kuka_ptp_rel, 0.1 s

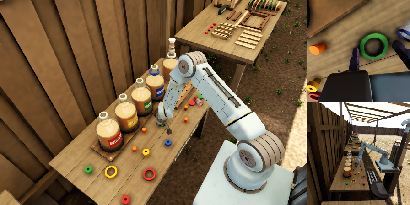R joints 27 69 14 105 42 -19 -43, 573 -145 24, 32 -8 -94, -24 -97 0, 72. Torso joints 592. Base. Camera 146 491 1050, 39 -55 -74, -83 -56 -3

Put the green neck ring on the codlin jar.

PTP_REL {A1 0.28, A2 0.12, A3 0.14, A4 0.10, A5 -0.22, A6 -0.22, A7 0.07}
GRIP(58.0)
